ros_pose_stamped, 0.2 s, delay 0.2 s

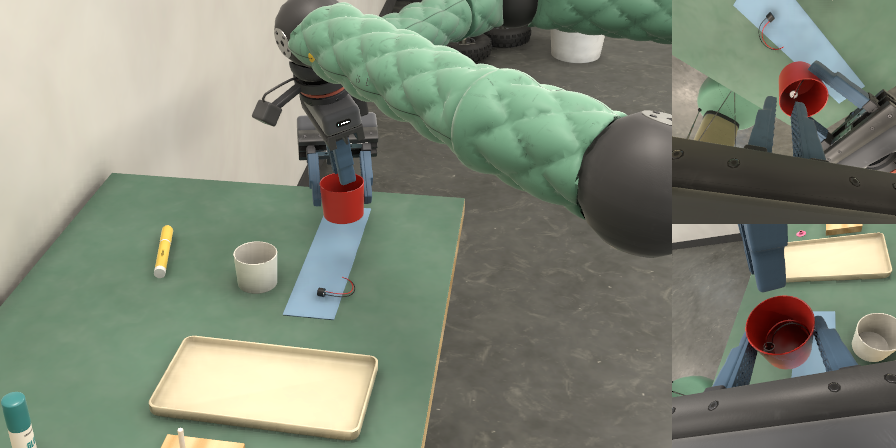R 790 186 122, -22 84 -50, 97 26 0, 58. L 782 219 179, -12 -19 -97, 51 -86 11, 18. Camera 553 1358 776, 18 -84 -51, -98 -19 -2
right_pose: {position: {x: 0.7903, y: 0.1863, z: 0.1223}, orientation: {x: -0.526, y: -0.686, z: -0.307, w: 0.398}}
right_gripper: {position: 0.0576}
left_pose: {position: {x: 0.7817, y: 0.2191, z: 0.1788}, orientation: {x: 0.960, y: 0.257, z: -0.083, w: 0.079}}
left_gripper: {position: 0.0175}

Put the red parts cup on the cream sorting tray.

right_pose: {position: {x: 0.7902, y: 0.1867, z: 0.1224}, orientation: {x: -0.526, y: -0.686, z: -0.307, w: 0.397}}
right_gripper: {position: 0.0517}
left_pose: {position: {x: 0.7638, y: 0.2530, z: 0.1920}, orientation: {x: 0.960, y: 0.256, z: -0.084, w: 0.078}}
left_gripper: {position: 0.0180}
